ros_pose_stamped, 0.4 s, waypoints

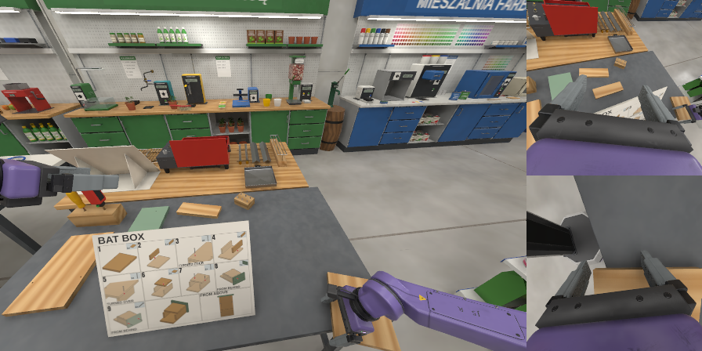R 316 -199 22, 2 39 -92, 100 -4 1, 90. L 445 365 445, 76 -35 -55, -37 -92 7, 94. Base. Head 0 35. Camera 138 1 670, 82 0 -58, 0 -100 0
right_pose: {position: {x: 0.3156, y: -0.1993, z: 0.0217}, orientation: {x: -0.704, y: -0.681, z: -0.149, w: 0.137}}
right_gripper: {position: 0.0901}
left_pose: {position: {x: 0.4451, y: 0.3647, z: 0.4453}, orientation: {x: 0.868, y: -0.152, z: 0.457, w: 0.121}}
left_gripper: {position: 0.0940}
base: {forward: 0.0000, left: 0.0000, turn_left: 0.000}
head: {pan: 0.003, tilt: 0.616}

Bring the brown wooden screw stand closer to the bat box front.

right_pose: {position: {x: 0.2939, y: -0.2453, z: 0.0207}, orientation: {x: -0.651, y: -0.732, z: -0.133, w: 0.150}}
right_gripper: {position: 0.0900}
left_pose: {position: {x: 0.4450, y: 0.3642, z: 0.4455}, orientation: {x: 0.868, y: -0.152, z: 0.456, w: 0.120}}
base: {forward: 0.0000, left: 0.0000, turn_left: 0.001}
